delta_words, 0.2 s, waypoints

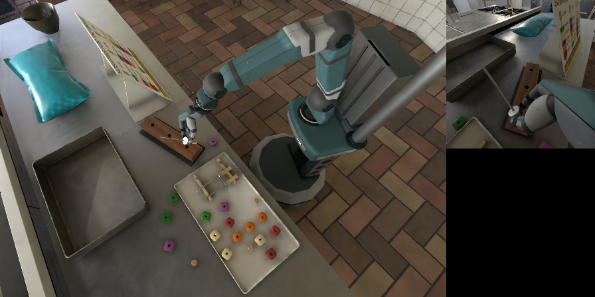R -135 694 377, -8 77 -63, -72 39 57, 1, tips 15 35 124, 16 59 125, 7 45 62. Camera 810, -1 90 44, 100 1 0

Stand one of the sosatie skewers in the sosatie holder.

R left 18 up 4 away 15 tipnear 3 cw 2 tipleft 8 close 1t501514495i502487495m500499501
